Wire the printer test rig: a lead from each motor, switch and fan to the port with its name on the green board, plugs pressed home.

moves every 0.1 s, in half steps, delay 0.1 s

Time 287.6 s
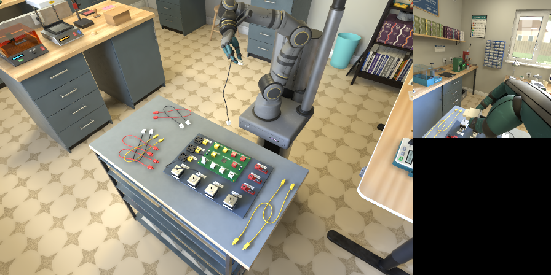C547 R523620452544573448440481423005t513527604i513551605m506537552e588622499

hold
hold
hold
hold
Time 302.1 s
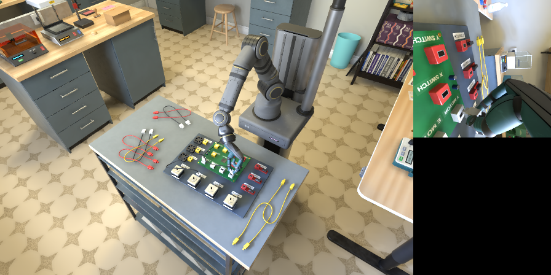C547 R516713398469580449581494442005t517527604i513551605m506537552e542625484

R497502497
R499504498
R500506500
R498508501
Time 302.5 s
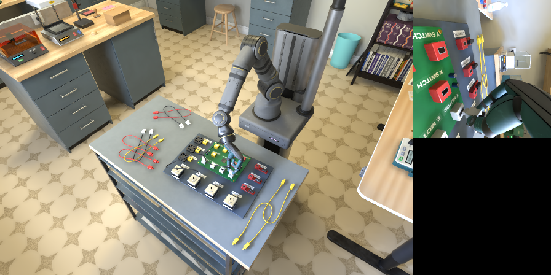C547 R515714397469579448581494442005t517527604i513551605m506537552e541626484

R498508501
hold
hold
hold
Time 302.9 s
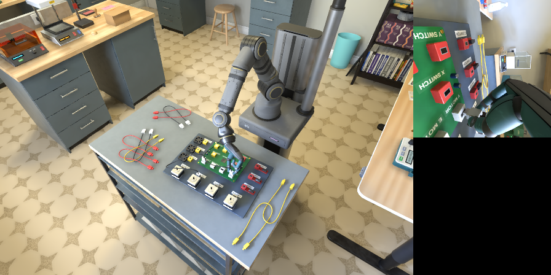C547 R516714397469579448581493442005t514527604i513552605m506537552e541626484

hold
Rt501518493i504480491
hold
hold
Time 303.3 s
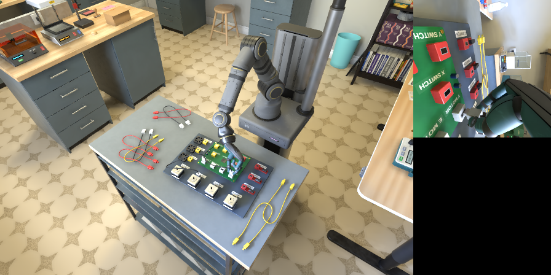C547 R516714397469579448581493442005t514527604i513552605m506537552e541626484

hold
hold
hold
Rt501516495i503481493
Rt501515495i503482493
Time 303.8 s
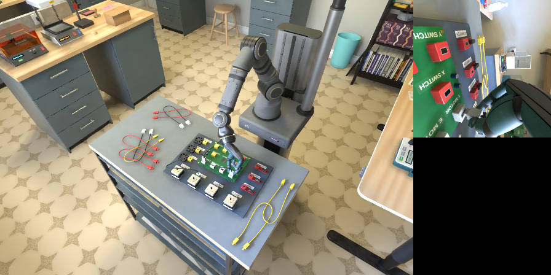C547 R516714397469579448581493442005t513527604i513552605m506537552e541626484

Rt501514495i503483494
R496502501t502514496i503484494
R496500501t502513496
R496498501
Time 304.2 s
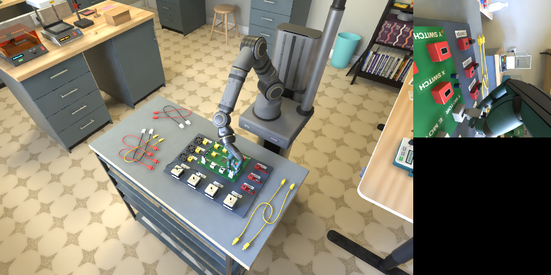C547 R516714397469579448581493442005t513527604i513552605m506537552e541626484

R497496500i502485495
R497492500t501513496
R500486500
R500484500
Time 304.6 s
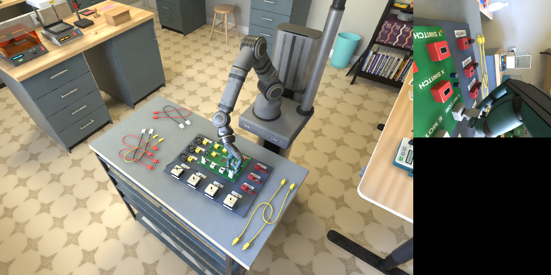C547 R515714397469579448581494442005t513527604i513552605m506537552e542626484

R500484500
R498488501
R498492501
hold
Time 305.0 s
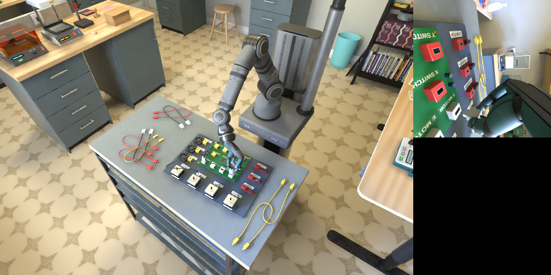C547 R515711397469579448581494442005t513526604i513552605m506537552e543625484

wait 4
R500500500
hold
hold
R500502503500500503500
R501504504
R502510506501498504500
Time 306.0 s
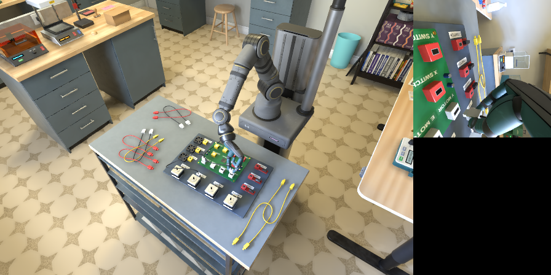C547 R516711397468579448581494442005t513526604i513552605m506537552e544625485

R502512506501498504500
R501514504
R500512503
R498510501
